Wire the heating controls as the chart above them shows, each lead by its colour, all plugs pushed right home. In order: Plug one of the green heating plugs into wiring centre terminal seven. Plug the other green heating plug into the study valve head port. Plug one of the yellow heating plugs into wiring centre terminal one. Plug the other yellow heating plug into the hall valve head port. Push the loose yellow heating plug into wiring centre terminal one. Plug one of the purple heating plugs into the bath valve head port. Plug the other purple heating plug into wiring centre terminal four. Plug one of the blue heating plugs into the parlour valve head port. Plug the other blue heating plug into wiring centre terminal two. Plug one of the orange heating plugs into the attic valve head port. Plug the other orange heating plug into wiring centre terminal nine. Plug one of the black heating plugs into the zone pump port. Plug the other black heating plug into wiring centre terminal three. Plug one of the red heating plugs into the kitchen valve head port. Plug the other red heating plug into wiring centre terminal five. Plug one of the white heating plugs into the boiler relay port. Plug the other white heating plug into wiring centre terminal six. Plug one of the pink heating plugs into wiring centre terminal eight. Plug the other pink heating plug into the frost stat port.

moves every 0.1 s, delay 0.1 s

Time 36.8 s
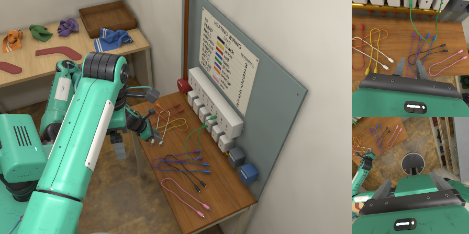C548 R466647362499600500516500401110e444623277 L478782470561578511518500402030e369712510

L495500509500520501500
L496499509500520501500
L495499509500520501500
L495499509500519501500
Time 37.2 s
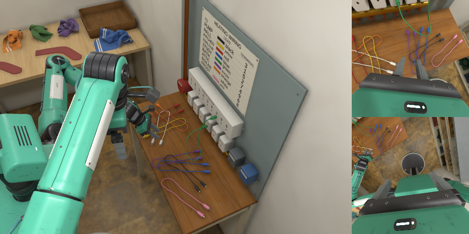C548 R466647362499600500516500401110e445623277 L477783474561579496493500400030e364707508

L495499509500519501500e492494498
L495498509500520500500
L496498509500520500500
L495499509501520501500
